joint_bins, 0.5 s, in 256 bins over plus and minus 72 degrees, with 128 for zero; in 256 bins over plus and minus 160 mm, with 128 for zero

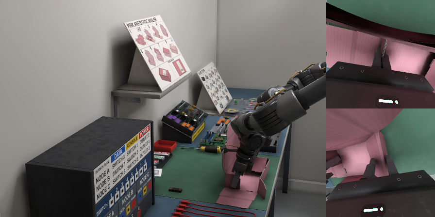R joints 51 15 -79 80 -58 -44 132, 523 -52 64, 29 17 -94, 5 -99 -16, 31. L joints 54 19 -88 73 -56 -41 136, 543 149 24, 27 2 -96, 9 -100 0, 2. Torso joints 928. Base. Camera 55 1805 814, 42 -87 -27, -90 -43 -1

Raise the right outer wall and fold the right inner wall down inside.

129 121 126 119 119 121 131 61 128 128 128 128 128 128 128 0 128 128 128 128
